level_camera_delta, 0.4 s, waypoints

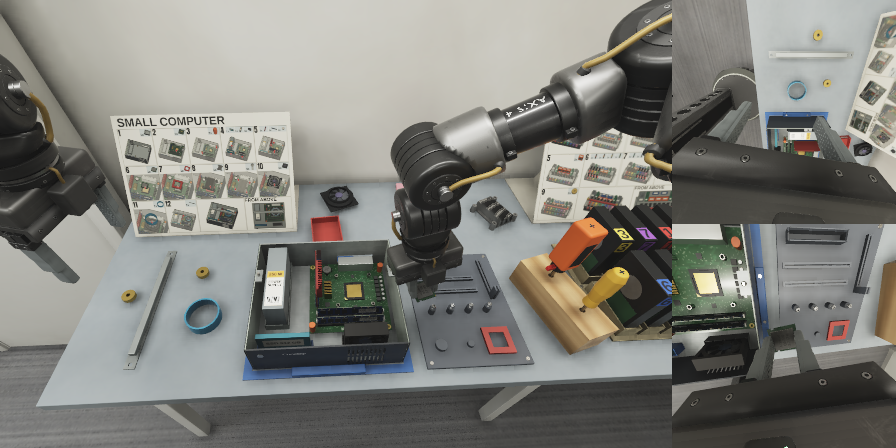R 159 522 328, 17 99 2, 95 -17 25, 29. L -330 345 284, 0 100 0, 18 0 98, 87. Base. Head -3 47. Camera 651, 0 73 68, 100 0 0

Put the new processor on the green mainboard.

R452489526510580509492 L500500500 B500500500 E501500
